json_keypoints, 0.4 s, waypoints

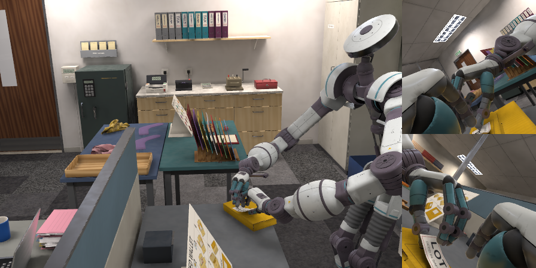R 701 24 873, 40 50 -76, 47 60 64, 14, tips 21 34 153, 23 84 155, 9 54 92. L 663 92 876, 22 -63 -74, -27 69 -67, 20, tips 22 -35 153, 29 -75 154, 6 -75 154. Base. Camera 1187 1667 1714, -19 -94 -28, -98 20 -3
{"right": {"points": [653.1, -36.1, 964.7, 693.1, 14.1, 861.9, 709.3, 34.6, 883.9], "thumb": [21.4, 34.3, 152.9], "index": [22.8, 83.5, 155.0], "middle": [8.9, 54.1, 92.5]}, "left": {"points": [636.9, 167.7, 964.9, 657.5, 105.6, 862.4, 668.3, 78.1, 888.8], "thumb": [21.5, -34.7, 153.5], "index": [29.3, -74.6, 154.4], "middle": [5.8, -74.8, 154.1]}, "base": [0.0, 0.0, 0.000]}

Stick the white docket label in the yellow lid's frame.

{"right": {"points": [653.0, -36.2, 961.3, 690.1, 10.3, 854.6, 711.9, 38.0, 884.1], "thumb": [20.5, 22.4, 154.9], "index": [22.7, 83.7, 155.1], "middle": [8.9, 54.0, 92.5]}, "left": {"points": [629.5, 188.1, 965.1, 650.8, 124.1, 864.4, 660.1, 100.5, 887.2], "thumb": [21.7, -40.7, 153.4], "index": [30.3, -75.6, 154.4], "middle": [5.8, -74.9, 154.1]}, "base": [0.1, 0.0, 0.000]}
